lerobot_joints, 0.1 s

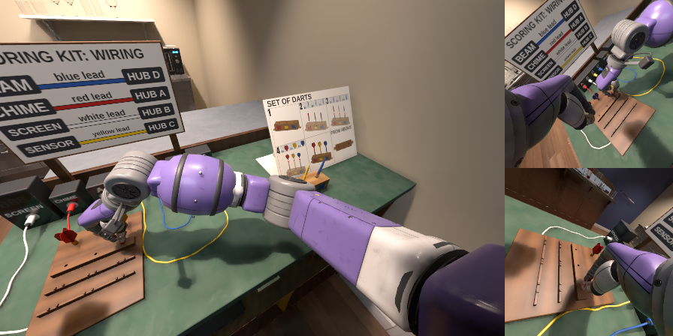R joints 90 6 -67 88 55 -66 8, 501 175 47, 3 7 -100, 44 90 8, 0, tips 15 37 125, 16 54 126, 6 44 67, -10 41 59. L joints 146 88 -93 134 90 -75 32, 400 269 216, 0 0 -100, -96 30 0, 0, tips 13 -38 123, 19 -48 125, 6 -44 68, -10 -41 60. Torso joints 416. Base. Head -24 38. Camera 170 -36 430, 72 -32 -62, -41 -91 0
{"right_j1.pos": 89.7, "right_j2.pos": 5.7, "right_j3.pos": -66.6, "right_j4.pos": 87.5, "right_j5.pos": 55.0, "right_j6.pos": -65.7, "right_j7.pos": 8.1, "right_grip.pos": 0, "right_thumb_x.pos": 15.0, "right_thumb_y.pos": 36.9, "right_thumb_z.pos": 124.8, "right_index_x.pos": 16.4, "right_index_y.pos": 54.2, "right_index_z.pos": 125.8, "right_middle_x.pos": 6.4, "right_middle_y.pos": 44.4, "right_middle_z.pos": 66.6, "right_ring_x.pos": -9.9, "right_ring_y.pos": 41.1, "right_ring_z.pos": 59.1, "left_j1.pos": 145.6, "left_j2.pos": 87.7, "left_j3.pos": -93.0, "left_j4.pos": 134.1, "left_j5.pos": 89.7, "left_j6.pos": -75.3, "left_j7.pos": 31.7, "left_grip.pos": 0, "left_thumb_x.pos": 12.9, "left_thumb_y.pos": -38.0, "left_thumb_z.pos": 123.0, "left_index_x.pos": 18.8, "left_index_y.pos": -48.2, "left_index_z.pos": 124.7, "left_middle_x.pos": 6.3, "left_middle_y.pos": -43.6, "left_middle_z.pos": 68.4, "left_ring_x.pos": -9.9, "left_ring_y.pos": -41.2, "left_ring_z.pos": 60.3, "t1.pos": 416.3, "forward.pos": 0.0, "left.pos": 0.0, "turn_left.pos": 0.0, "pan.pos": -24.3, "tilt.pos": 38.1}

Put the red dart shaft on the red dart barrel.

{"right_j1.pos": 89.7, "right_j2.pos": 5.6, "right_j3.pos": -66.6, "right_j4.pos": 87.5, "right_j5.pos": 55.0, "right_j6.pos": -65.7, "right_j7.pos": 8.1, "right_grip.pos": 0, "right_thumb_x.pos": 16.0, "right_thumb_y.pos": 42.7, "right_thumb_z.pos": 123.3, "right_index_x.pos": 17.1, "right_index_y.pos": 49.0, "right_index_z.pos": 123.9, "right_middle_x.pos": 6.5, "right_middle_y.pos": 44.5, "right_middle_z.pos": 66.6, "right_ring_x.pos": -9.9, "right_ring_y.pos": 41.6, "right_ring_z.pos": 59.4, "left_j1.pos": 145.6, "left_j2.pos": 87.7, "left_j3.pos": -93.0, "left_j4.pos": 134.1, "left_j5.pos": 89.7, "left_j6.pos": -75.3, "left_j7.pos": 31.7, "left_grip.pos": 0, "left_thumb_x.pos": 13.9, "left_thumb_y.pos": -41.0, "left_thumb_z.pos": 122.1, "left_index_x.pos": 19.4, "left_index_y.pos": -51.2, "left_index_z.pos": 124.7, "left_middle_x.pos": 6.2, "left_middle_y.pos": -43.6, "left_middle_z.pos": 68.3, "left_ring_x.pos": -9.9, "left_ring_y.pos": -41.2, "left_ring_z.pos": 60.2, "t1.pos": 416.3, "forward.pos": 0.0, "left.pos": -0.2, "turn_left.pos": 0.0, "pan.pos": -24.2, "tilt.pos": 38.1}
